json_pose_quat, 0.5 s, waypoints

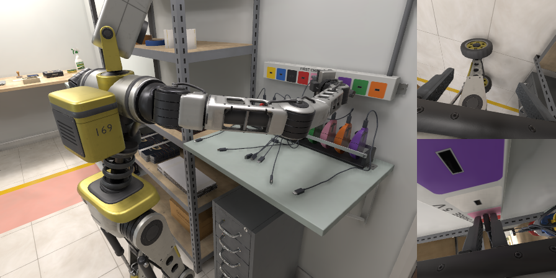R 686 -348 1181, 78 62 0, 0 0 -100, 15. L 145 336 523, -23 -31 -92, 96 -24 -16, 110. Base. Camera -334 -665 1408, 68 59 -43, 64 -77 -3
{"right": {"position": [0.686, -0.348, 1.181], "rotation": [0.636, -0.639, 0.307, -0.305], "gripper": 0.015}, "left": {"position": [0.145, 0.336, 0.523], "rotation": [0.051, 0.764, 0.615, -0.190], "gripper": 0.110}, "base": [0.000, 0.000, 0.000]}

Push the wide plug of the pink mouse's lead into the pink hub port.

{"right": {"position": [0.680, -0.345, 1.181], "rotation": [0.637, -0.638, 0.307, -0.305]}, "base": [0.000, 0.000, -0.001]}
